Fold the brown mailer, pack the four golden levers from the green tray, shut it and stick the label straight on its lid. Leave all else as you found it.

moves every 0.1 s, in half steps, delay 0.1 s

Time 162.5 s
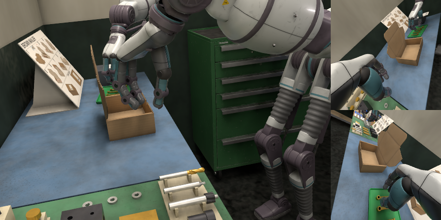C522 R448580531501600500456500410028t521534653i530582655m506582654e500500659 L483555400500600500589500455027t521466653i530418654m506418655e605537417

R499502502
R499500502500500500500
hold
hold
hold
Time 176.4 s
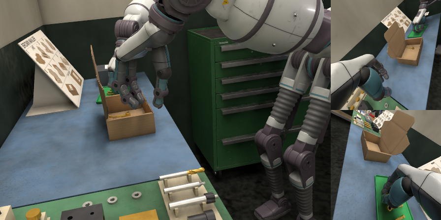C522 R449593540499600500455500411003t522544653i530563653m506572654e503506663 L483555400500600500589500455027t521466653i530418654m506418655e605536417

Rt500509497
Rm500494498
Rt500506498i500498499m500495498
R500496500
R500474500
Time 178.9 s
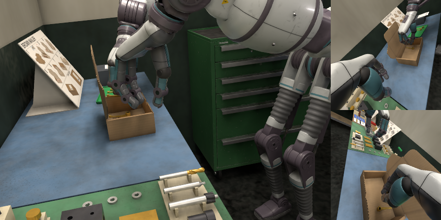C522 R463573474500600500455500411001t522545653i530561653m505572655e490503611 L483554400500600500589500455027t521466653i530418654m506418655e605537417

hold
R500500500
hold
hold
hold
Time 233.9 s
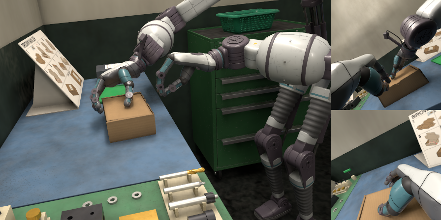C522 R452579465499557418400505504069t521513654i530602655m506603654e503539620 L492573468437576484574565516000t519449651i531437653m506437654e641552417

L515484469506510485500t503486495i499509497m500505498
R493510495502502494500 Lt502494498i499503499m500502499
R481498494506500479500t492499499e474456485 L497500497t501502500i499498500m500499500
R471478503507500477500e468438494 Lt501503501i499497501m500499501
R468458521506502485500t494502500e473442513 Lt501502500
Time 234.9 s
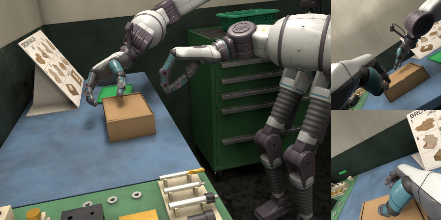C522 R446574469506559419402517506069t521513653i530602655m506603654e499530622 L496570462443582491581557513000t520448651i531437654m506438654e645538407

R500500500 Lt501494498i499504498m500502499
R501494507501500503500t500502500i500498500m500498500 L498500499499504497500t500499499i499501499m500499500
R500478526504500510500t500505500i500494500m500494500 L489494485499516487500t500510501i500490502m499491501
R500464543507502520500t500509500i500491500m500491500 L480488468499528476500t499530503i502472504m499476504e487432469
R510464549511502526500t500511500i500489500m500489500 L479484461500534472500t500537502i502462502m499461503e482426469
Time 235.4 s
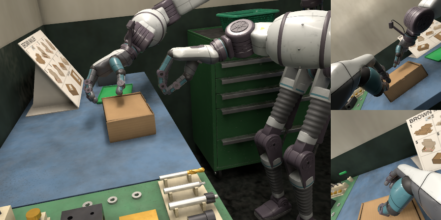C522 R446571472502561421401512506063t521516653i530598655m506599655e499529624 L494569460448585494585552507000t520451651i533432655m506433654e644535406

R529480546514502529500t500511500i500489500m500489500 L482488465500534474500t500533501i499474500m501472500e476430473
R540488544517504533500t500510500i500489500m500489500 L481486467500532474500t501518499i497483497m501485497e467426474
R543488543517504533500t500509500i500494500m500494500 L477484467500532474500t501507499i497494498m501494497
R542488545519504533500t500508500i500494500m500495500e508498529 L471486469499532476500t501501500i498496499m500497499
R544490546519504533500t500503500m500496500e507496526 L467490469497532475500i499499500e439448495
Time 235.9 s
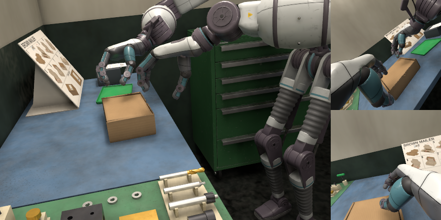C522 R453565485481569430402483509033t521531653i530584655m506585655e500529634 L490567452469595504593531479069t520488653i531397655m506399654e637516399

R550486552521504539500i500498500m500499500e506498528 L454490471491538475500e419474508
R558490560525504545500t501506498i500495498m500497499e508504529 L440494472487544473500t500499500i500501500e395492520
R559488563526504547500t500500499i500499500m500499500e508504527 L431494474485548472500t501499500i499501499
R553488567526506547500t500504499i500497499m500498499e510502528 L430492476485550472500
R545494576524506542500t500506499i500496499m500498499e515500538 L430492476483550474500
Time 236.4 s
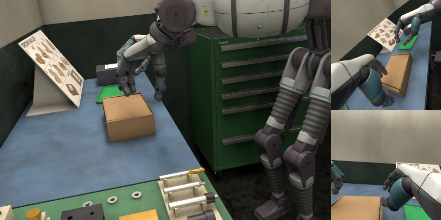C522 R466561501452569446416445505024t522536652i530579654m506581654e502529642 L476565444493600501582507444069t521487653i530398654m506398654e614509402

R533500589521506534500t501508498m500497499e519496555 L434494476483546474500
R512506604516506524500t501506499m500498500e524488574 L458496485488530482500
R495510614512508518500t499494501i500505501m500501501e529478589 L484498496
R489512618511508515500t499493502e534472593
R490510617511508515500m500502501e538470593 L503498497
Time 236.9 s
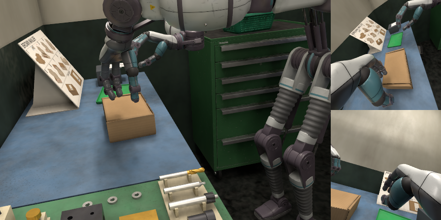C522 R470561528432561460433426500018t522540652i530577653m506579654e508526659 L466564440507599492564490424069t521487653i529398654m506398654e587505414

R487514618509508515500i500502501e543470591
R484514619509508515500e547468588
R482516620510508513500e546464583
R484516619510506513500e548464578
R485512617509506515500e550464574
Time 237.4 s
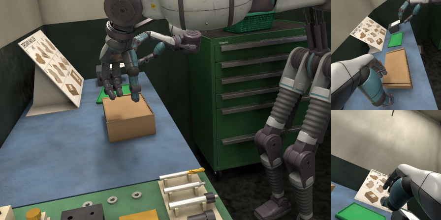C522 R466564560422555470443418497025t521536653i530581655m506580655e519517682 L466564440506599492564490424069t522487653i529398654m506398654e587504414

R485510617511508515500e550462568
R484512619509508515500e551462561
R483514616509508515500e549464554
R482526605508508512500e539474542
R479536584507506509500e525488523
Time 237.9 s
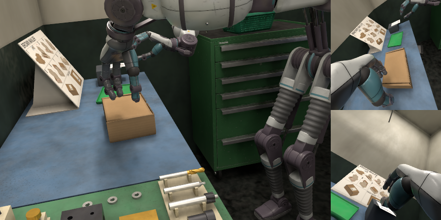C522 R462567591414546480454411493025t521536653i530581655m506580655e533507700 L466564440506599492564490424069t522487653i529398654m506398654e588505413

R478550549506504507500e504508501
R476554516
R486540498
R494516498
hold
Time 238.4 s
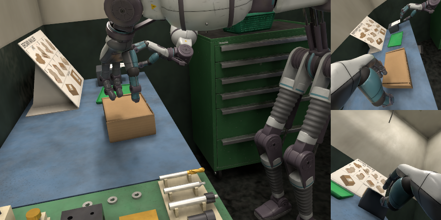C522 R457578600412543483457410491025t521536653i530581655m506580655e534509700 L466564439506599492564490424069t522487653i529398654m506398654e588505413

hold
hold
hold
R483506495
R469510492
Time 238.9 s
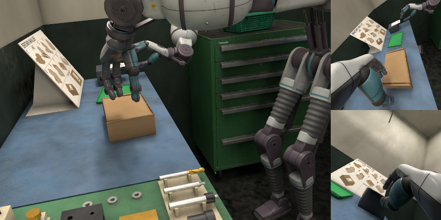C522 R457578600412544483457410491025t521536653i530581655m506580655e534509700 L466564440506599492564490424069t522487653i529398654m506398654e587504414

R467508491
R470504494
R474500496
R476500495
R486500497
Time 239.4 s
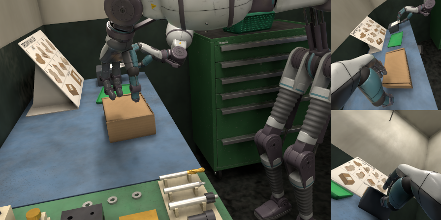C522 R448579598412543483457410491025t521536653i530581655m506580655e532511698 L466564439506599492564490424069t522487653i529398654m506398654e587504414

hold
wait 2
Rt500503500i500496500m500496500
Rt500504500i500495500m500495500
Rt500504500i500494500m500495500
Rt500504500i500494500m500495500
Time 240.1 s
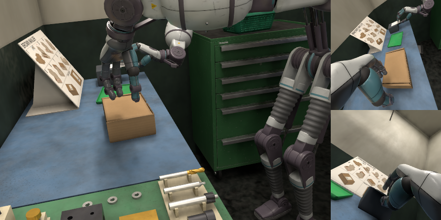C522 R447579598412544483457410491020t521538653i530578655m506577655e532511697 L466564439506599492564490424069t522487653i529398654m506398654e587504414

Rt500503500i500494500m500495500
Rt500503500i500494500m500495500
Rt500503501i500494500m500495500
Rt500504501i500494500m500495500
Rt500504500m500494500
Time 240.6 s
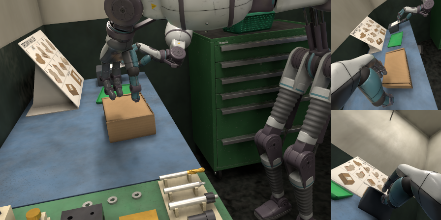C522 R447579598412544483457410491007t521542653i530569655m506570655e532511697 L466564439506599492564490424069t522487653i529398654m506398654e587505414

Rt500506500i500498500
Rt500507499i500499499m500499499
Rt500504499i500497499m500498499
Rt500507497i499493497m500496498
Rt501511496i499488496m501493497
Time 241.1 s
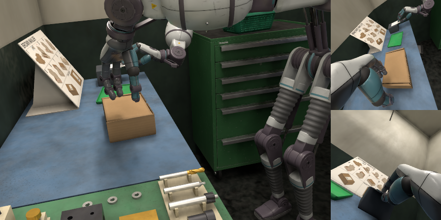C522 R447579598412543483457410491001t521546654i530567655m506567655e532511697 L466564439506599492564490424069t522487653i529398654m506398654e587504414

Rt501515495i499487496m501493497
R504496500i500488496
R514486503
R524470505
R533450505
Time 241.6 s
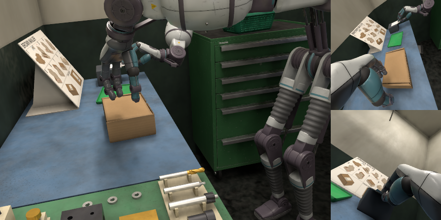C522 R447578598411543483458410491000t521548653i530564655m506565655e532511698 L466564439506599492564490424069t522487653i529398654m506398654e587505414

R529434503e517462526
R525428497i499491496e516460524
R520438471
R517458431
R515484398500498500500
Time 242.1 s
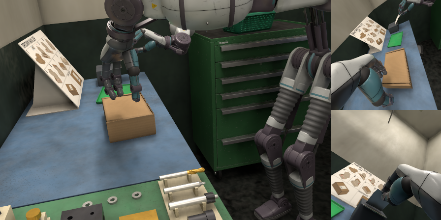C522 R455562597412544483457410491000t521548653i530563654m506565654e536503703 L466564440506599492564490424069t522487653i529398654m506398654e587504414

R512494384e439550432
R509500381e437552421
R509502381500498500500e440554413
R511502382e443552410
R513504382e448552406
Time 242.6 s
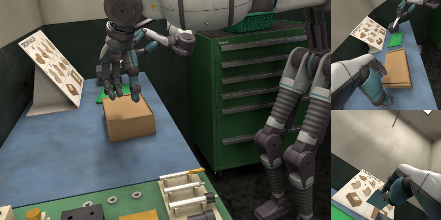C522 R458560567412544482457410491000t521548653i530564654m506565654e522515686 L466564439506599492564490424069t522487653i529398654m506398654e587504414

R509502381499498502500e452548401
R509502381e458544397
R511504382500498500500e463544394
R512502380e467540394
R511502382t502513496e472538392
